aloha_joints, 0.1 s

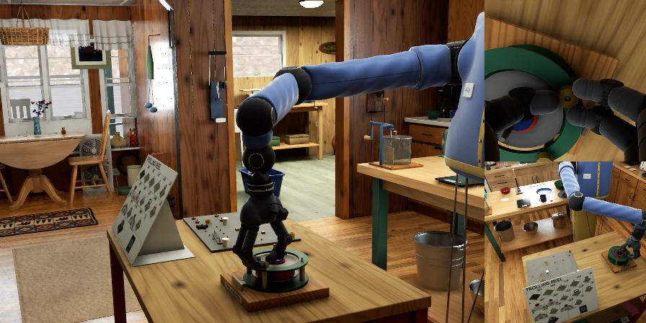R joints 85 2 -96 72 -84 -1 134, 797 166 933, -4 -2 -100, 89 45 -4, 9, tips 0 -17 157, 15 17 161, -15 12 158. Torso joints 799. Base. Camera 1014 1394 1396, -13 -98 -17, -99 14 -3
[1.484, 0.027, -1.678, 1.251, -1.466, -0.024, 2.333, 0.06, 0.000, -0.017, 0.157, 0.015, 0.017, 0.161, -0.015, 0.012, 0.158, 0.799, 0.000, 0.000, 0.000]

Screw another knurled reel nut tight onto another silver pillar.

[1.472, 0.035, -1.656, 1.247, -1.464, -0.024, 2.764, 0.00, 0.000, -0.013, 0.156, 0.015, 0.014, 0.158, -0.015, 0.011, 0.158, 0.800, 0.000, 0.000, 0.000]
